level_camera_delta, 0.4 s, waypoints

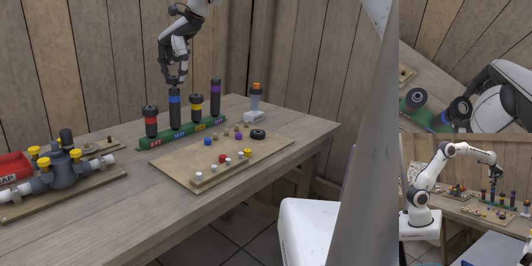R -84 215 939, 0 100 0, -69 0 72, 30, tips 22 32 176, 22 101 178, 9 64 89, -14 61 80, -31 60 72. Base. Camera 1218, 0 41 91, 100 -1 0

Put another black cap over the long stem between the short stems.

R501507499500500500485t501511498i501488498m500500500r500500500l501500501 B500500500
